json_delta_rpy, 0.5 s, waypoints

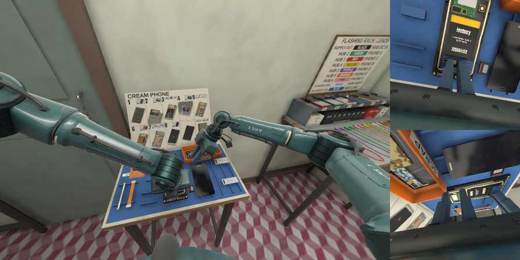R 496 -81 64, -1 53 -85, -100 -2 0, 19. L 389 15 37, 34 1 -94, 2 -100 0, 8. Base. Camera 116 -16 482, 80 -14 -58, -18 -98 0

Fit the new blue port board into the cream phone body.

{"right": {"position": {"x": 0.0, "y": 0.1, "z": -0.3}}, "left": {"position": {"x": 0.6, "y": 2.6, "z": -11.8}, "rotation": {"roll": 0.4, "pitch": -5.3, "yaw": 0.0}, "grip": 0.07}}
